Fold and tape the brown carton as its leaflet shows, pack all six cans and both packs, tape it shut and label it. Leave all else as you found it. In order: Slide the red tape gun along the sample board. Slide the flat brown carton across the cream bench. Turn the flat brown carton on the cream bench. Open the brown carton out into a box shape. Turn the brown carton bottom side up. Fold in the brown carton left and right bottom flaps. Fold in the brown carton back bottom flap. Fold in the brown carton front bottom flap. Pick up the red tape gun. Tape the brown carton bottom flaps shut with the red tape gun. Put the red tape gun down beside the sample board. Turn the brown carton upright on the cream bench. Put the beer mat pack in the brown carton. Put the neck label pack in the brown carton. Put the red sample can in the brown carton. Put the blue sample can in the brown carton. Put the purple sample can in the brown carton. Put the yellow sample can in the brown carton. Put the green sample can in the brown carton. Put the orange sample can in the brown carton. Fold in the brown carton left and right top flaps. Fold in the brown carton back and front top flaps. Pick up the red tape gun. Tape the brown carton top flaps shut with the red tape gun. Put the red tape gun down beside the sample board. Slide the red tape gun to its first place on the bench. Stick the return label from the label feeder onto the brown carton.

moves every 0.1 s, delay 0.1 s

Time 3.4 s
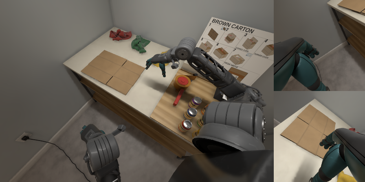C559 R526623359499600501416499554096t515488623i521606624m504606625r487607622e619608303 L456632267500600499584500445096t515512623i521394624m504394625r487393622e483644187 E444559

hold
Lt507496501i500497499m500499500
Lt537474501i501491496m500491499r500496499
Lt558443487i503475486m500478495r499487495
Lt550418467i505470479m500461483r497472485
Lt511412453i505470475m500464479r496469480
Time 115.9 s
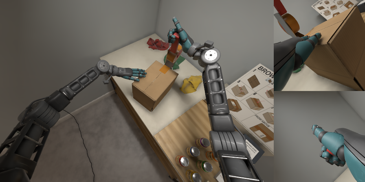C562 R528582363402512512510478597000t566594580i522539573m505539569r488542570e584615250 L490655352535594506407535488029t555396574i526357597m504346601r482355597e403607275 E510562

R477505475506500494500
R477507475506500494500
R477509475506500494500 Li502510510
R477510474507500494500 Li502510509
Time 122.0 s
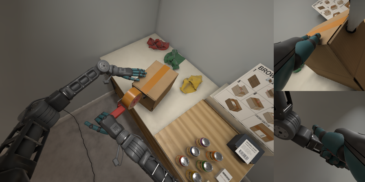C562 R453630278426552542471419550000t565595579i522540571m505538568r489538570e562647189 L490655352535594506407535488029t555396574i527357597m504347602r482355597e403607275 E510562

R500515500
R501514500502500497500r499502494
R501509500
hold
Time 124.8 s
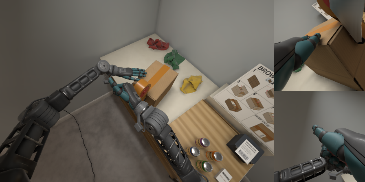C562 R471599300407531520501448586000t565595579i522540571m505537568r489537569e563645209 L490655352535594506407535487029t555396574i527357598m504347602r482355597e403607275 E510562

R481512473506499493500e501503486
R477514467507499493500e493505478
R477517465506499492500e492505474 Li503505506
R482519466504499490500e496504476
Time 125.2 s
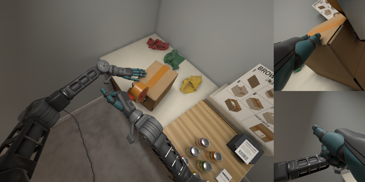C562 R463604289409536522497442582000t566595579i522540571m505537568r489537568e561647200 L490655352535594506407535487029t555396574i527357597m504347602r482355597e403607275 E510562

R493522468501498486500e507501482
R505527470497496482500e518499490
R516531473493495478500e528498498 Lm496522519
R522534475490494476500e531496505
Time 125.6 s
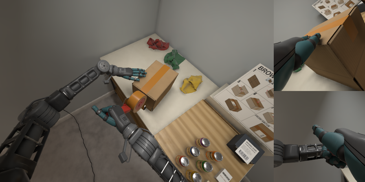C562 R462615277417552518484445582000t565595579i522540571m505537568r489537568e567647194 L490655352534594506407535487029t555396574i527357597m504347602r482355597e403607275 E510562

R525535475489494475500e530495508 Li502506506
R526535475488494475500e526494509
R525535475489494475500e523495511
R525535476490494475500
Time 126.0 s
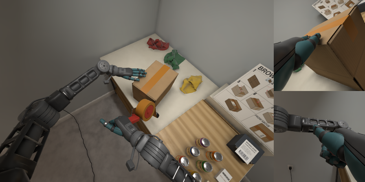C562 R474632265439579500462471588000t565595579i522540571m505537568r489538569e578644197 L490656352534594506407535487030t555396574i527357597m504346601r482355597e403607275 E510562

R527535475491495476500 Li502506506m495523520
R528535475492496477500
R529536474492497478500
R529535475493497479500 Lm496522519
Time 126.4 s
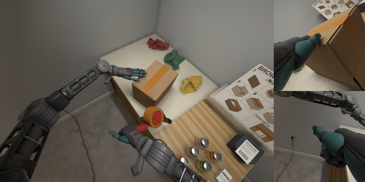C562 R484646257462592487452492587000t565595579i522540571m505537568r489538569e585642196 L490655352534594506407535487030t555396574i527357597m504346602r482355597e403607275 E510562

R529536475494497480500
R529536475494497480500
R529536474494497479500
R528536474494497479500
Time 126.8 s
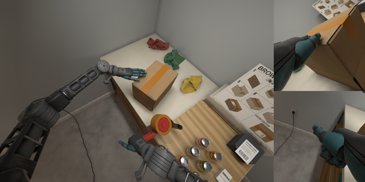C562 R497661246487596476449514585000t565595579i522540571m505537568r489538569e592639193 L490655352534594506407535487030t555396574i527357597m504346602r482355597e403607275 E510562

R529536475494497480500 Lm496522518
R529536475494497480500
R529536475493496480500
R528535476493496481500 Lm496523519
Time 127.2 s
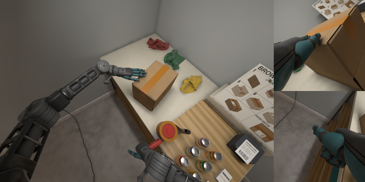C562 R510676236513593467452535580000t565595579i522539571m505537568r489538569e595637190 L490655352534594506407535487029t555396574i527357597m504346602r482355597e403607275 E510562

R525531479494497484500
R520525483496497487500
R511514490498498491500 Li502505506
hold
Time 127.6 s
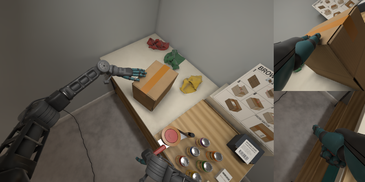C562 R521688228532585458457552574000t565595579i522539570m505538568r489538569e597637189 L490655352534594506407535487030t555396574i527357597m504346601r482355597e403607275 E510562

R500499499i501501495
R500499498502500499500 Li502505505
R500499498 Li502506506
Li502505505
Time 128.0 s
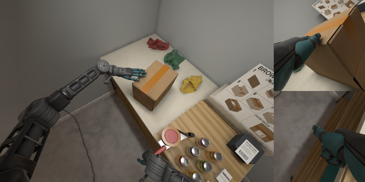C562 R521688228532585458457552574000t565595579i522539570m505538568r489538569e597637189 L490655352534594506407535487030t555396574i527357597m504346602r482355597e403607275 E510562

R500500499
R500507499502500499500 Lm496524519
R500516499
R500521498
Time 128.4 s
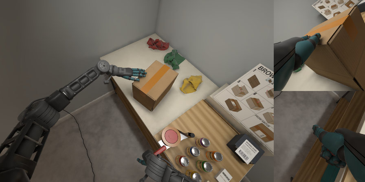C562 R521691228532585459457552574000t565595579i522539570m505538568r489538569e597637189 L490655352534594506407535488029t555396574i527357597m504347602r482355597e403607275 E510562

R500521498
R500517499 Lm496524520
R500513499 Li501505505
hold
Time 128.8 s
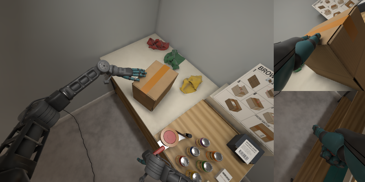C562 R521698228532585458457552574000t565595579i522539570m505538568r489538569e596637188 L490655352534594506407535487030t555396574i527357597m504347602r482355597e403607275 E510562

R500502498 Lm496524520
hold
hold
R500500498500500500500i500502500m500502499r500501499
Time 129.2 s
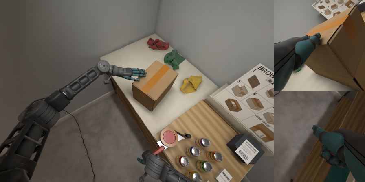C562 R521700228532585458457552574000t565595579i522539570m505538568r489538569e596637188 L490655352534594506407535488030t555396574i527357597m504346601r482355597e403607275 E510562

Ri500510516m500510521r500509515
Ri500529530m500533538r499527530
Ri501538530m500544538r498534531 Li502505506
Ri501532516m500533522r498532521
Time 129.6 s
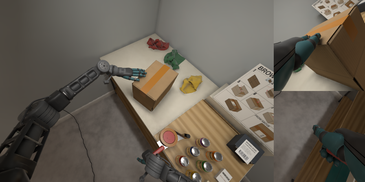C562 R521699228532585458457552574000t564596579i522570602m505572608r487566601e596637188 L490656352534594506407535488030t555396574i527356597m504346601r482355597e403607275 E510562

Ri501515506m500515507r499515508
Ri501506502m500507502r500508503 Li502505505m497525521
Ri500502501r500503501
Rt500500501m500504500r500502500
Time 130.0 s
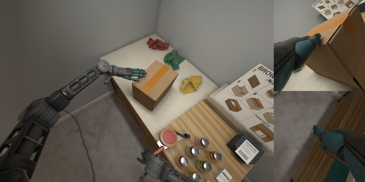C562 R521699228532585459457552574000t564596579i523580605m505583611r487578606e596637188 L490655352534594506407535488030t555396574i527357597m504346602r482355597e403607275 E510562

Li502505505
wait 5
Rt500500499
Lm496526521
hold
Li501505505
hold
hold
Li501505506
hold
hold
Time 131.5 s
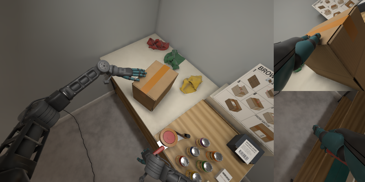C562 R521699228532585459457552574000t565595579i523580605m505584611r487578606e596637188 L490655352534594506407535488030t555396574i527357597m504346602r482355597e403607275 E510562

R500499499499500500500
R499497499496500499500 Li501505505
R499495500493499498500 Lm497526520
R498493501492498498500
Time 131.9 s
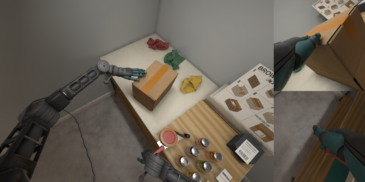C562 R520698228533583455457556571000t565595579i523580605m505584611r487578606e595638189 L490655352535594506407535488029t555396574i527357597m504347602r482355597e403607275 E510562

R498492502491498498500
R496492503491499497500 Li502504505
R494491506493499498500
R492490509495499499500 Li502504504
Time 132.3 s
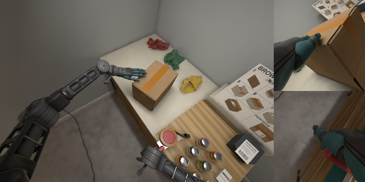C562 R519694231537576446458565563000t565595579i523580605m505584611r487578606e590640195 L490655352535594506407535488029t555396574i527357597m504347602r482355597e403607275 E510562

R492490510 Li502503504
R491489512 Lm497525520
R492485510e492502514
R496478505e496500512 Li501504504
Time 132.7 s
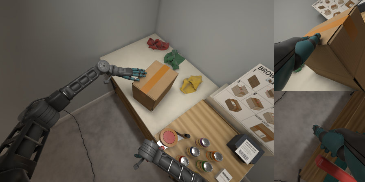C562 R515688235537575445458566562000t565595579i523580605m505584611r487578606e586641200 L490655352534594506407535488030t555396574i527356597m504347602r482355597e403607275 E510562

R500469499
R504461493 Li501503503
R506460490 Li501504503
R505464489e504498505 Li501504504
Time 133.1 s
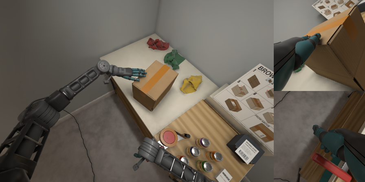C562 R517675234537575445458566562000t565595579i523580605m505584611r487578606e586641202 L490655352534594506407535488029t555396574i527357597m504347602r482355597e403607275 E510562

R504475492e506496511
R502488495e505497509 Li501505505m497525521
R501498497499500499500 Li501504504
hold
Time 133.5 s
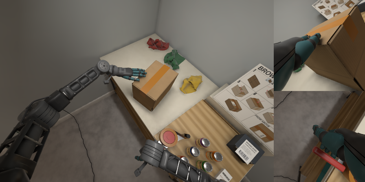C562 R518668232537575445458567562000t565595579i523580605m505584611r487578606e588640204 L490655352534594506407535487030t555396574i527357596m504346602r482355597e403607275 E510562

Li501505505
R500500499
Li501506506
Rt499501500i500507504m500503502r500501501
Rt497504498i501528509m500520508r500510506 Li500506506
Rt497504497i503546504m500542508r498532509
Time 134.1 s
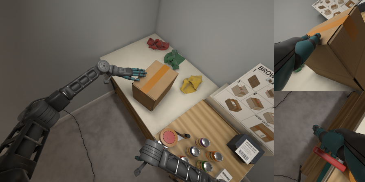C562 R518668232537574445458567562000t564596579i523585608m505586613r487579606e588640205 L490655352534594506407535487029t555396574i527357597m504346602r482355597e403607275 E510562

Rt493506496i503551489m499557493r497551500 Li500506507
Rt493505497i503534484m499544486r496549490
Ri501515489m500522487r498531486
Ri501505494m500508492r499513490 Li501505505
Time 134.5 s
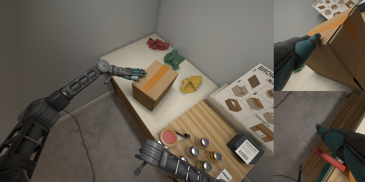C562 R518668232537574445458567562027t557603575i527641599m504648608r483638604e588640205 L490655352535594506407535488029t555396574i527357597m504347602r482355597e403607275 E510562

Rm500505494r500507493 Lm497525520
R500500501500501501500 L498512496i501504505
R503497514502507505500m500502498e512493506 L498492496
R505494527504514510500m500501500e520489506 L498472496497500508500m498525519
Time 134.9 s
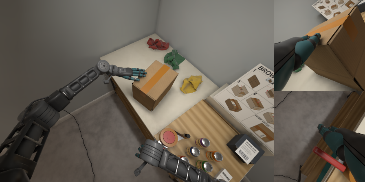C562 R518668233536575444458566562029t556603575i527643597m504653602r483645598e589639205 L490655352534594506407535487029t555396574i527357598m504348603r482355597e402606276 E510562

R506493531505517512500 L499470497494499504500i500501501m501522516
R505494528504518513500 L499481498491498499500i499498497m501510506
R506495527505520515500 L499491496488496494500i499497496m502486490
R508495531507523517500 L500494496485495490500i500497496m502478483
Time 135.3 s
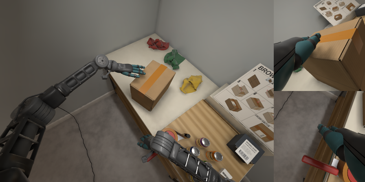C562 R519666245509582444464555575030t556603575i527643596m504653602r483645597e596636202 L489645351533594498407532483016t555396574i527360600m502370621r482355597e400602277 E510562

R509495532507525519500 L500499497483495488500m502480484
R508495531507526520500 L499503497482494487500m501489490
R509495529507527519500 L500506496482494486500
R509496528507527519500 L500507495482494486500
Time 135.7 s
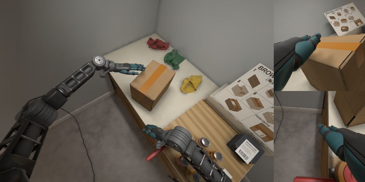C562 R520663258468584456481540590030t556603575i527643596m504653602r483645597e601634190 L490644349550584480416542467029t555396574i527357597m504347603r482355597e402607275 E510562

R508496528508526519500 L500508496481494485500
R508496528508526519500 L500508496481493485500
R508496528508526519500 L501510496481493485500e508514493
R508497528507527520500 L502511496481494485500
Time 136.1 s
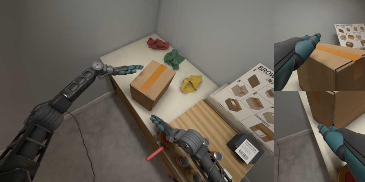C562 R523660273432572486509527596030t556603575i527643596m504653602r483645597e598634177 L491647346570561464431548446029t555396574i527357597m504347602r482355597e406614272 E510562

R508496528507527520500 L502511496480494485500
R508496529507526519500 L503511496480493485500
R508496531507526519500 L503513495480493486500e517523486
R507495533508526519500 L504515495481494486500e522525484
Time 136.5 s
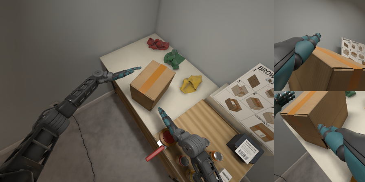C562 R526658284417553516533525591030t556603575i527643596m504653602r483645597e584638167 L492650345583537458445544429029t555396574i527357597m504347602r482355597e411621268 E510562

R507494534508527519500 L507518495481494485500e526523485
R508495537507527519500e446512501 L509520495481494485500e528518488
R508494541507526519500e454510513 L511524496483494487500e533513492
R508493544507524518500e457509521 L514526498485495489500e537506498
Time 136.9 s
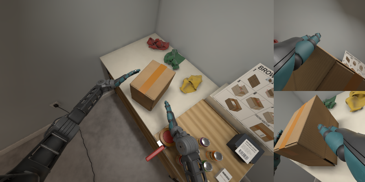C562 R530654302420523555560529575030t556603575i527643596m504653602r483645597e564643167 L496657343592505460461532414029t555396574i527357597m504347602r482355597e423628263 E510562

R506493537505519514500e461508521 L514524499489496492500
R503495529503514510500e470505519 L510520500493498495500
R502496523502511507500e476503516 L508515500496499497500
R502497516502507505500e483501511 L507508500e526479520
